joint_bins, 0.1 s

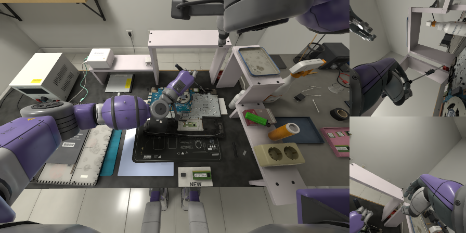R joints 144 39 -99 137 51 -107 106, 485 -124 331, 37 -18 -91, 88 -24 41, 24, tips 15 28 124, 24 67 125, 6 66 125, -10 40 66. L joints 80 29 -93 99 -64 -46 87, 565 -64 115, 87 -24 -42, -19 63 -75, 0, tips 18 -39 106, 18 -57 108, 6 -44 63, -10 -43 56. Torso joints 381. Base. Head 0 63. Camera 165 0 500, 45 0 -89, 0 -100 0

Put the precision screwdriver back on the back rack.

130 126 127 127 130 126 133 63 128 128 128 128 128 128 128 128 128 128 128 128 123 125 133 132 145 115 121 1 128 128 128 128 128 128 128 128 128 128 128 128 128 128 128 128 128 128
